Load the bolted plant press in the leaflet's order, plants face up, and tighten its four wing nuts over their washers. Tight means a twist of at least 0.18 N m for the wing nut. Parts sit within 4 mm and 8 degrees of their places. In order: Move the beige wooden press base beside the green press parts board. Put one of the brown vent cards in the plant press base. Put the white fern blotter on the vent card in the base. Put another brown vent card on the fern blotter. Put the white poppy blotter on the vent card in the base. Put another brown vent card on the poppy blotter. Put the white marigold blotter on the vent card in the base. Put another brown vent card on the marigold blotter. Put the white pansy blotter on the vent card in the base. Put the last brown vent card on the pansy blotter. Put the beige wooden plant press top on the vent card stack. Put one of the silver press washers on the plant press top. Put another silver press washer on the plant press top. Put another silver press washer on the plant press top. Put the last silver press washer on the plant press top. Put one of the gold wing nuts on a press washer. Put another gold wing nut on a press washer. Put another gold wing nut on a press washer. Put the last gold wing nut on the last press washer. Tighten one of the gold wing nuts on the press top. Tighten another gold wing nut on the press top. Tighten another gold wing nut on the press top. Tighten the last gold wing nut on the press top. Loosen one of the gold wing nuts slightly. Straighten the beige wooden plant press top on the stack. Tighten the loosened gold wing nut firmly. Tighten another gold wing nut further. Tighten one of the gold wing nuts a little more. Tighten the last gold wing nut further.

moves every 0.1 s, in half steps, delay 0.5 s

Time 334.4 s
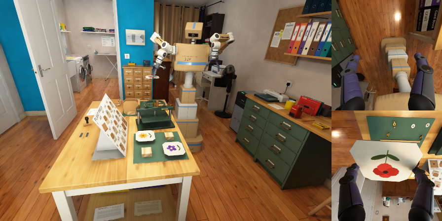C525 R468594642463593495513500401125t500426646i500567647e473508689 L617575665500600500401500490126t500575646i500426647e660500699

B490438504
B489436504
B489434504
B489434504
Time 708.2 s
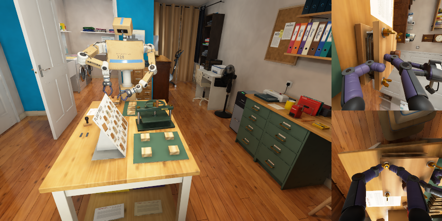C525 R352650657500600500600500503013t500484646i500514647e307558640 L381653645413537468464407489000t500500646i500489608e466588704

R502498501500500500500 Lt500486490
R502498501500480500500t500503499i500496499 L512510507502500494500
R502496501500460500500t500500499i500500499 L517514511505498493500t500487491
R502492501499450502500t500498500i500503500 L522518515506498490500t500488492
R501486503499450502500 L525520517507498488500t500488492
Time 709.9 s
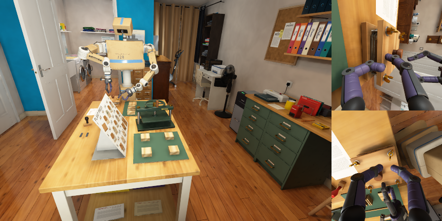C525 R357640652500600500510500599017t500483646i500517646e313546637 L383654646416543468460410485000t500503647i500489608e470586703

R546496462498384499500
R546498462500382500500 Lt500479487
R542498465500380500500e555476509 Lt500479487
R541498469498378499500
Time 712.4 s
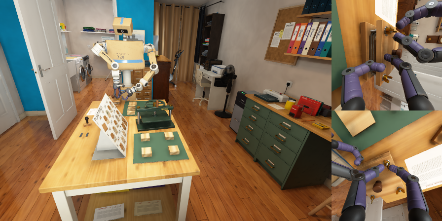C525 R384647631500600500465500406010t500486646i500513646e346538640 L383653646415543468460410485000t500501647i500489608e470586703

R501498503500616500500
R501498503500614500500i500499500
R501498503499616502500t500504499i500494498
R501498503499618502500t500507498i500489496
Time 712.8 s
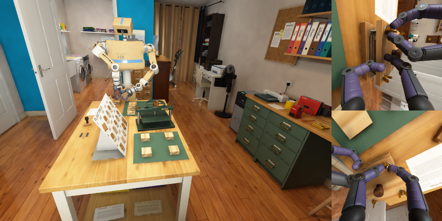C525 R384650631500600500447500415010t500486646i500513646e345542640 L383653646415543468460410485000t500500647i500489608e470586703

R501498503500612500500
R500498504498594499500t500505498i500491497
R500498504500574500500t500503499i500494498
R501498503500562500500t500502499i500496499
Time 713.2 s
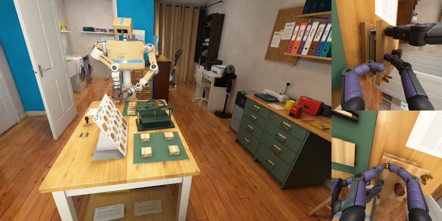C525 R384650631500600500405500470012t500486646i500514647e342546640 L383653646415543468460410485000t500500647i500489608e470586703

R501498503500556500500t500502499i500497499
R501498503499556502500t500502499i500498499
R501498503499556502500t500502499
R500498504500556500500
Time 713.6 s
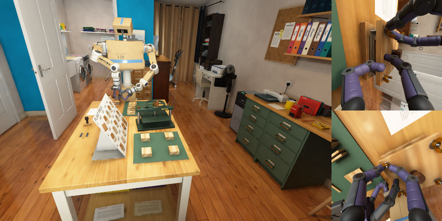C525 R384650631500600500413500550008t500487646i500512646e339552640 L383653646415543468460410485000t500500647i500489608e470586703

R501498503500556500500t500504499i500495498
R501498503500556500500t500505498i500493497
R501496503500554500500t500506498i500492497
R501496503500544500500
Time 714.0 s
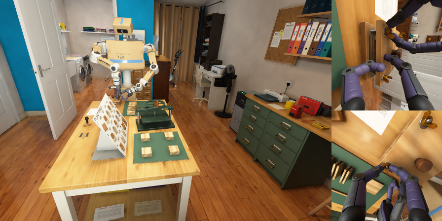C525 R384650631500600500440500580010t500486646i500513646e339555640 L383653646415543468460410485000t500500647i500489608e470586703

R503498503500536500500
R503498503500530500500
R501496503498528499500
R501496503498528499500
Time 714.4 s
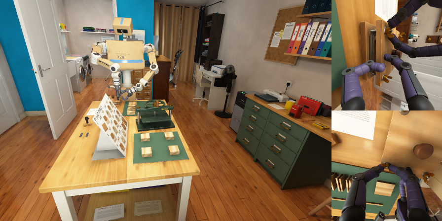C525 R384650631500600500476500597010t500487646i500513646e338557641 L383653646415543468460410485000t500500647i500489608e470586703

R503498503500528500500
R503498503500530500500t500505498i500493498e506496500
R501496503500530500500
R501496503500528500500i500494498
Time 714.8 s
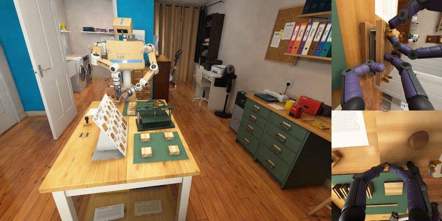C525 R384650631500600500498500600009t500487646i500513646e337558641 L383653646415543468460410485000t500500647i500489608e470586703

R501498503500528500500t500504499 Lt500479486
R503498503500528500500i500494498
R501498503500530500500t500503499i500495499
R501498503500530500500i500496499e504498500
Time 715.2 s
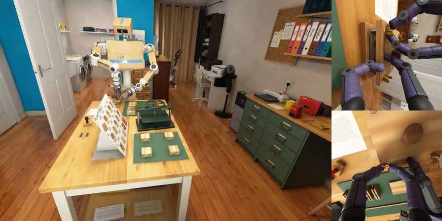C525 R384650631500600500521500598010t500487646i500513646e337558641 L383653646415543468460410485000t500500646i500489608e470586703

R501498503499530502500t500503499i500497499
R501498503499528502500t500502499e509490499
R501498503500528500500i500498499
R501498503500528500500
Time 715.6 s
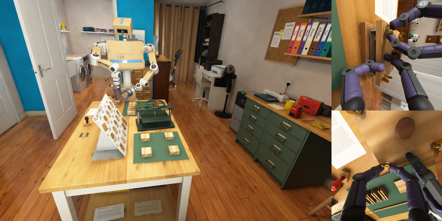C525 R384650631500600500539500592010t500486646i500513646e337560641 L383653646415543468460410485000t500500647i500489608e470586703

R501498503500530500500
R501498503500530500500t500504498i500495498
R501498503500530500500t500505498i500494498e504496500
R501498503500528500500t500506498i500493498
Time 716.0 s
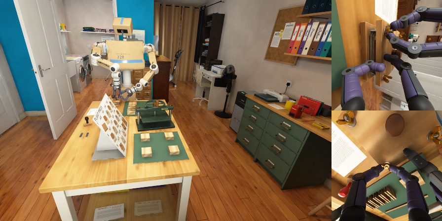C525 R384650631499600500555500584011t500486646i500513647e338559641 L383653646415543468460410485000t500500647i500489608e470586703

R501496503498528499500t500507498i500491497
R501496503498530499500
R501498503500528500500e504498500
R501498503500518500500t500506498i500493497
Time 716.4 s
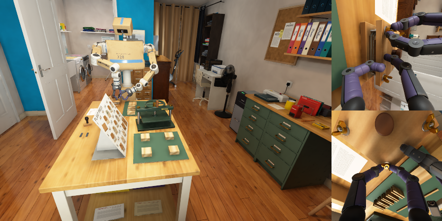C525 R384650631500600500572500569011t500486646i500513646e337559641 L383653646415543468460410485000t500500647i500489608e470586703

Rt500504498i500494498
Ri500496499
Rt500503499
R501496503500504500500t500504499
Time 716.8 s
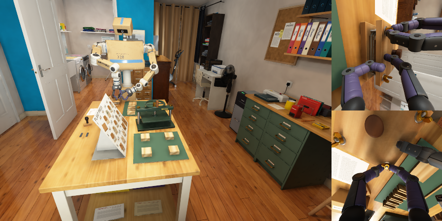C525 R384650631500600500585500553010t500486646i500513646e337559641 L383653646415543468460410485000t500500647i500489608e470586703

R501496503500512500500i500495498
R503498503500522500500
R503498503499530502500i500496498e510494502
R501496503499530502500t500504499i500497499
R501496503500530500500
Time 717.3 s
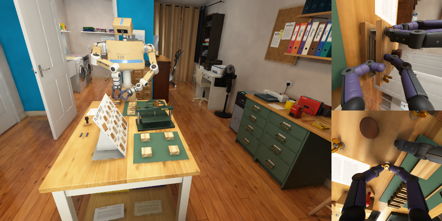C525 R384650631500600500587500549011t500486646i500513647e337558641 L383653646415543468460410485000t500500647i500489608e470586703

R500498504500530500500
R500498504500530500500
R501498503500530500500t500503499 Lt500480486
R501498503500530500500i500497499e504496500
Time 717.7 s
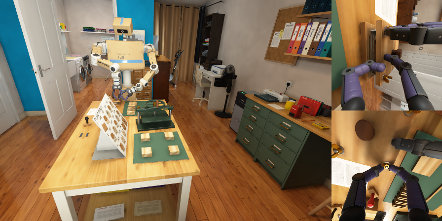C525 R384650631499600500594501535011t500485646i500513646e338558641 L383653646415543468460410485000t500500647i500489608e470586703

R501498503500498500500e502500501 L501496503500500500500
Lt500480487
L503502503
Lt500486490
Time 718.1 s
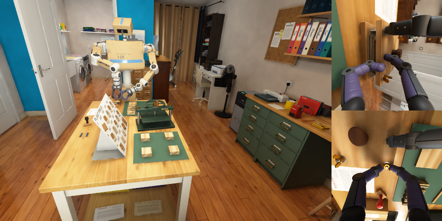C525 R384650631499600500598501519013t500485647i500514647e338559641 L383653646415543468460410485000t500500647i500489608e470586703

Lt500487491
R501496503500500500500 Lt500488492
R501496503500480500500t500503499i500498499 L508512506t500489492
R501496503500460500500t500501499i500500499 L510518508502500494500t500490493
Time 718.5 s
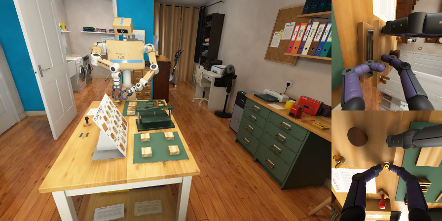C525 R384650631499600500599501517014t500484647i500514647e337559641 L382652646415541468461409486000t500493642i500489608e470586703

R501492503500450500500t500499499i500502500 L511522509t500491494
R499486502500450500500 L513526510503500493500t500491495
R495476502500448500500 Lt500490495
R490466503500444500500 L505522509t500489495
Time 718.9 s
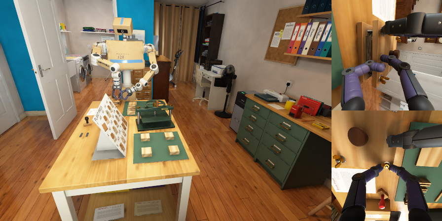C525 R384650631499600500598501518014t500484647i500514647e337559641 L382652646415541468461409486000t500493642i500489608e470586703

R478468500500424500500
R462478497500402500500 L501518507
R443490496502386501500
R432494496502384501500e446466489 Lt500485492
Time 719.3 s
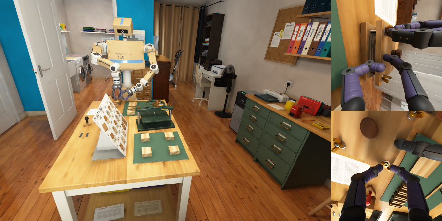C525 R384648631499600500584501555016t500483646i500516647e337556640 L384653646415543468460410486000t500500646i500489608e471586703

R427496498502386501500e445466491
R425498498500386500500 Lt500484492
R428500496500384500500
R436500498500386500500t500503500i500497500 Lt500484491
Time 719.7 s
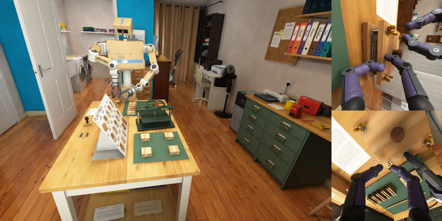C525 R379643631500600499543501590016t500483646i500516647e333551638 L384654647415543468460410486000t500502647i500489608e471586703

R449504498502390501500t500504499i500493498
R463510500502402501500t500502500i500498500 Lt500483491
R480510501500428500500t500505498i500492497
R491506501500454500500t500500501i500501501
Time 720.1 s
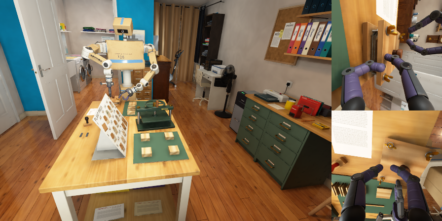C525 R365643630500600499465501594016t500483646i500516647e322545636 L384654646415543468460410486000t500502647i500489608e471586703

R497500501500478500500t500499501i500502501 Lt500483491
R499498502
Lt500482491
hold
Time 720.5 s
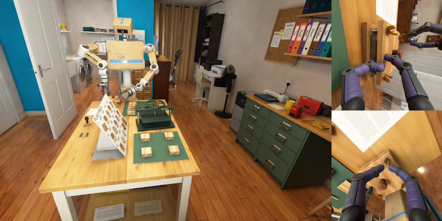C525 R355645629500600500411500546009t500486645i500512646e314541636 L384654646415543468460410486000t500501647i500489608e471586703

hold
Lt500482490
hold
R497498501e504492500
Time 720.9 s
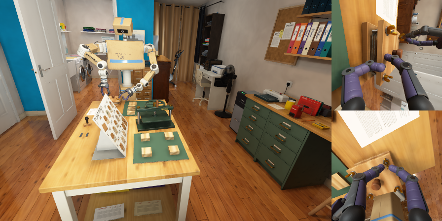C525 R355645629500600500406500533009t500487646i500513647e313541636 L384654646415543468460410486000t500501647i500489608e471586703

Re504492500
hold
Lt500482490
hold
R500498500 Lt500481489
R501502498500504500500
R501506498500510500500
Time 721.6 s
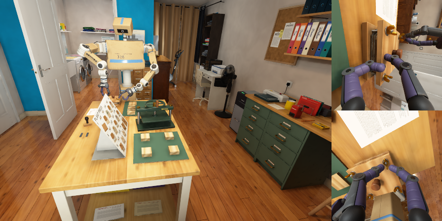C525 R354645629500600500406500533009t500487646i500513647e314540636 L384654646415543468460410486000t500501647i500489608e471586703

R501510498
R500512500
R499516502
R499516502500506500500
R499510502500542500500 Lt500481489
R500502500498584499500
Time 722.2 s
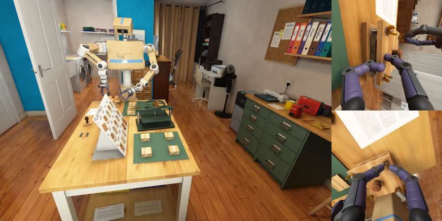C525 R355646629500600500407500536009t500487646i500513647e314541636 L384653646415543468460410486000t500500646i500489608e471586703

R499500502498610499500
R499498502500616500500
R499498502500616500500
R499498502500612500500
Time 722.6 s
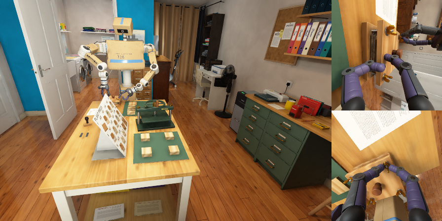C525 R355650629500600500409500541010t500487646i500513647e315544636 L384653646415543468460410486000t500500646i500489608e471586703

R499498502500594500500e499512502
R499498502500576500500t500501499i500498499
R499498502500562500500
R499498502500558500500t500502499
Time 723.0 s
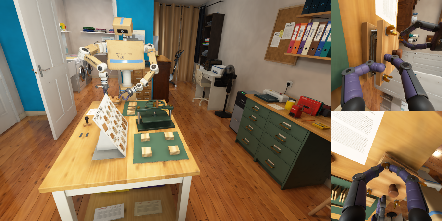C525 R355650628500600500453500588012t500486646i500514647e312548637 L384653646415543468460410486000t500500646i500489608e471586703

R500498500500556500500 Lt500480489
R500498500500558500500
R502498501500556500500i500497499
R502498501500556500500t500503500
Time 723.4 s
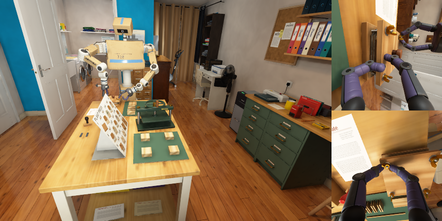C525 R355650629500600500518500598012t500485646i500514647e311551638 L384653646415543468460410486000t500500646i500489608e471586703

R501498503498556499500
R500498500498556499500i500496499
R500498500500556500500t500503499
R502498501500556500500 Lt500481489
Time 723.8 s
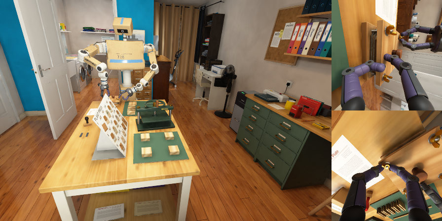C525 R355650629500600500555500583012t500486646i500514647e310553638 L384653646415543468460410486000t500500646i500489608e471586703

R502498501500548500500
R500498500500538500500i500495498
R500498500500532500500t500504498e503498499
R500498500500530500500
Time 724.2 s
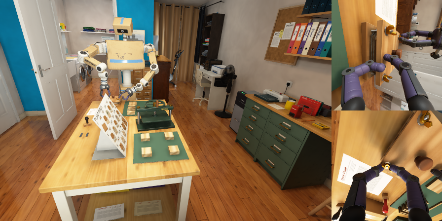C525 R355650629500600500585500552012t500486647i500515647e309556639 L384653646415543468460410486000t500500646i500489608e471586703

R500498500498528499500
R500498500498528499500
R500498500500528500500i500495498 Lt500482489
R500498500500530500500t500505498
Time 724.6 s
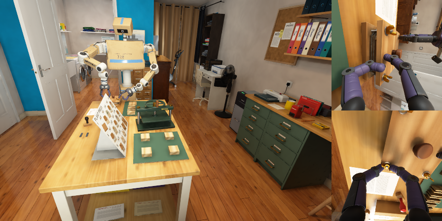C525 R355650629500600500597500523012t500486647i500514647e309557639 L384653646415543468460410486000t500500646i500489608e471586703

R500498500500530500500
R500498500500530500500
R500498500500528500500i500494498
R500498500498528499500e501494498
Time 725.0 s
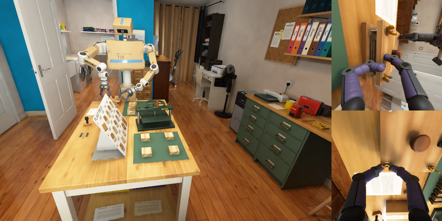C525 R355650629500600500600500506012t500485646i500514647e309557639 L384653646415543468460409486000t500500646i500489608e471586703

R500498500498528499500t500506498
R500496500500528500500i500494499e503490497
R500498500500530500500
R500498500500530500500
